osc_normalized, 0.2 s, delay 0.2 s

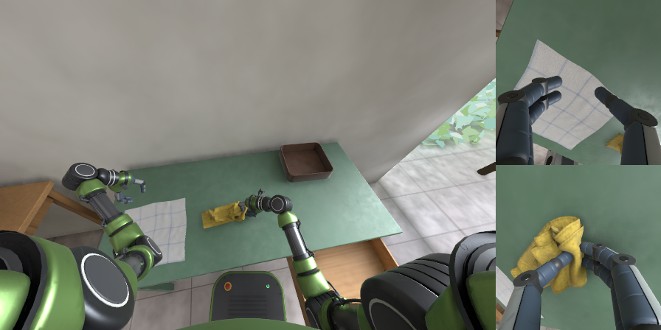R 439 11 840, 13 36 -93, -31 -87 -38, 10, tips 0 -17 146, 12 10 147, -12 10 147. L 474 522 941, 0 0 -100, 71 -71 0, 45, tips 0 32 145, 12 -30 146, -12 -31 146. Base. Head 0 52. Camera 108 2 1636, 62 0 -79, 0 -100 0

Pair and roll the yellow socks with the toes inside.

[-0.016, 0.097, 0.129, -0.252, 0.014, 0.127, 1.00, 0.000, 0.000, 0.000, 0.000, -0.012, 0.001, 0.000, -0.006, 0.003, 0.000, 0.000, 0.000, 0.000, 0.000, 0.000, 0.28, 0.000, 0.000, 0.000, 0.000, 0.000, 0.000, 0.000, 0.000, 0.000, 0.000, 0.000, 0.000, 0.000, 0.000]
